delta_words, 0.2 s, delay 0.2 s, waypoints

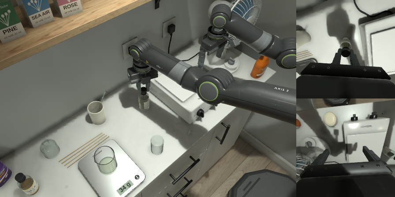R 250 677 762, 0 100 0, -75 0 -66, 110. L -30 748 668, 0 100 0, 94 0 34, 25. Camera 868, -1 77 64, 100 1 0

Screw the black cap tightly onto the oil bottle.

R up 1 tipaway 0 L right 1 down 2 cw 5 close 9
